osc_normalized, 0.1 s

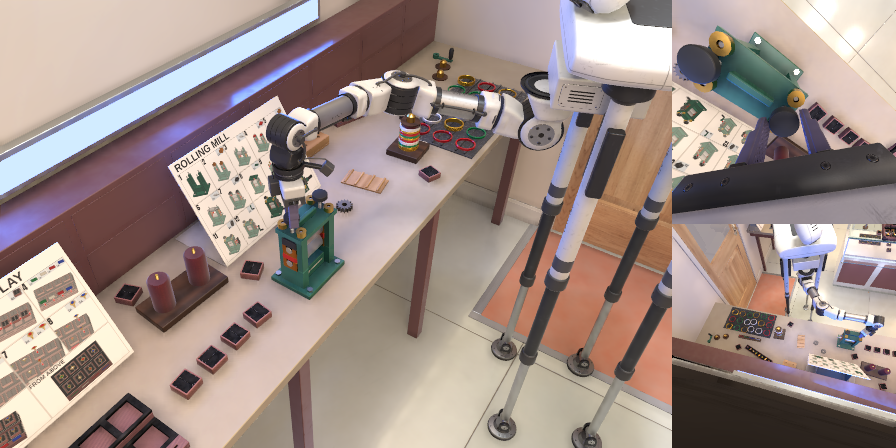R 774 366 230, 0 0 -100, -47 88 0, 41. Base. Camera 440 1343 1110, 17 -73 -66, -97 -23 0

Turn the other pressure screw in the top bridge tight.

[0.000, 0.000, 0.000, 0.000, 0.000, 0.000, 0.38, 0.000, 0.000, 0.000]
